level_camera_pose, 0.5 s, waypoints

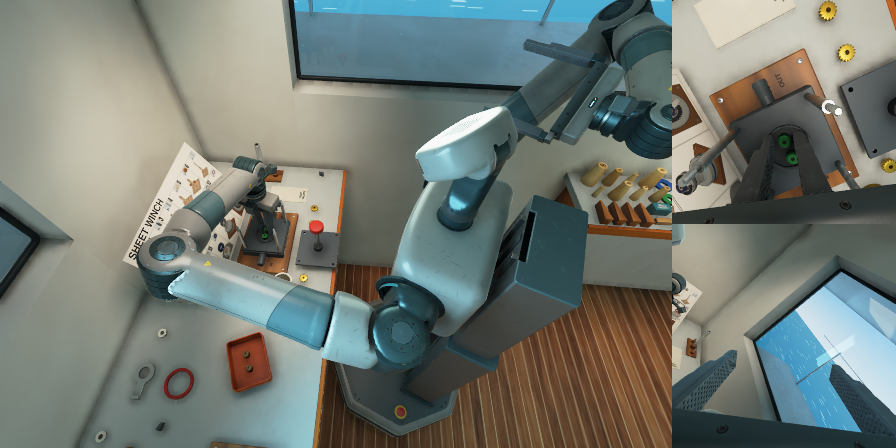R 344 377 608, -71 8 70, 48 -67 57, 128. L -233 890 604, 0 100 0, 92 0 -39, 27. Base. Camera 1783, 0 82 57, 100 0 0
R586594402429508570548433557128 L442722401500600500592500461027 B500500500

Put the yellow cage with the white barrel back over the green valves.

L440704387500600500575500434067
